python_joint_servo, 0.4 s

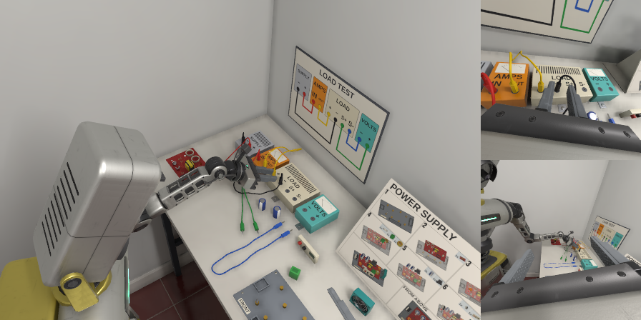R joints 51 36 -13 93 -49 87 -68, 424 -140 1271, -17 98 -7, 90 18 40, 110. L joints 4 28 19 97 -141 45 -12, 541 459 954, 90 7 -43, 9 -100 2, 24. Torso joints 475. Base. Camera 253 -402 1961, 14 68 -72, 98 -20 0
right.servo_j([0.892, 0.631, -0.222, 1.631, -0.862, 1.525, -1.187])
right.gripper.move(0.110)
left.servo_j([0.062, 0.486, 0.333, 1.687, -2.463, 0.777, -0.210])
left.gripper.move(0.024)
torso.move(0.475)
base.move(0.000, 0.000, 0.000)

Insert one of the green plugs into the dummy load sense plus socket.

left.servo_j([0.148, 0.603, 0.456, 1.779, -2.184, 1.272, 0.149])
